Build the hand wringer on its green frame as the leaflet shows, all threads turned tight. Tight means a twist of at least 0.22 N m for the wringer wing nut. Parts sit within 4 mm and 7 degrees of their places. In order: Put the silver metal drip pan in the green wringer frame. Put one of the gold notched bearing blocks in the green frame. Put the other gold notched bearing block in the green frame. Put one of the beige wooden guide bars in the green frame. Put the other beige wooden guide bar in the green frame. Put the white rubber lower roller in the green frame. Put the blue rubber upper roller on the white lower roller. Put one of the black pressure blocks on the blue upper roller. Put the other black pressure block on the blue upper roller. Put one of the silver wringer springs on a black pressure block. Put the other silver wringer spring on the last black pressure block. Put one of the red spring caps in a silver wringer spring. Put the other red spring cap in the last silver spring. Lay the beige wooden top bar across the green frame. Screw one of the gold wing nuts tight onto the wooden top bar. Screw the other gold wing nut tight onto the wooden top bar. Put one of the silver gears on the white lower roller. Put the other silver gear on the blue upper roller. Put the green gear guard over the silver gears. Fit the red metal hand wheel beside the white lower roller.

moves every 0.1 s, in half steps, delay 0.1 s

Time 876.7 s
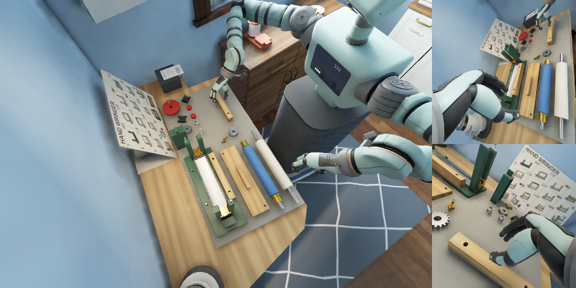C563 R494695411509597479409499458034t513516604i518563605m503563605e520644502 L557640299500600500596500473041t513488605i518434606m503435605e650613286

R502540531503500501500
R501520511
hold
hold
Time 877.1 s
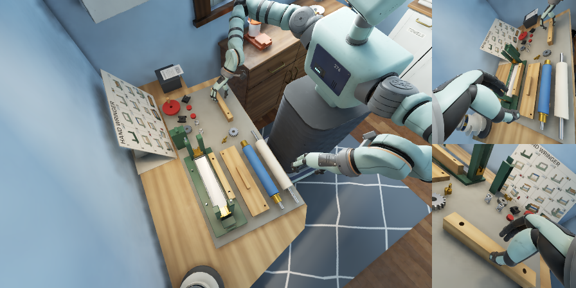C563 R494701417508598480409499458034t513516604i518563605m503563605e524645508 L556640299500600500596500473041t513488605i518434606m503435605e650613286

hold
R501502502
R501504502
R503518501
R504532500502500499500
R503532498
